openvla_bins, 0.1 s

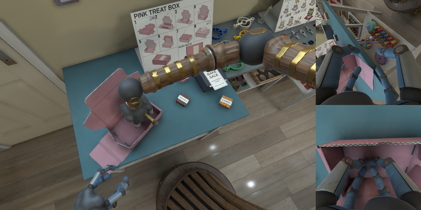R -94 56 777, -2 37 93, -100 6 -5, 17, tips 0 -19 179, 19 0 179, 0 18 179, -19 0 179. L -178 314 674, 44 -33 83, 23 94 24, 76, tips 0 48 179, 48 0 179, 0 -48 179, -48 0 179. Base. Camera 763, 2 -38 -93

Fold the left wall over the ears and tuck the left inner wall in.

128 128 128 128 128 128 35 128 128 128 128 128 128 128 128 128 128 128 128 129 123 126 128 128 128 99 128 128 128 128 128 128 128 128 128 128 128 128 128 128 128
